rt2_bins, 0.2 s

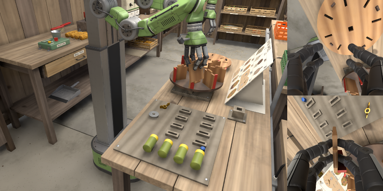R 509 -225 1045, 21 -13 -97, -84 49 -25, 1, tips 18 -8 145, 18 8 146, -18 8 146, -18 -9 146. L 401 443 1026, -5 -13 -99, 94 -35 0, 50, tips 18 33 147, 18 -33 147, -18 -33 147, -18 33 147. Base. Camera 680 -1100 1414, -37 77 -52, 90 44 1

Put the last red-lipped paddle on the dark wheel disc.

0 125 146 130 130 132 155 255 128 128 128 128 128 128 128 128 128 128 128 128 128 128 128 128 128 128 153 128 128 128 128 128 128 128 128 128 128 128 128 128 128 128
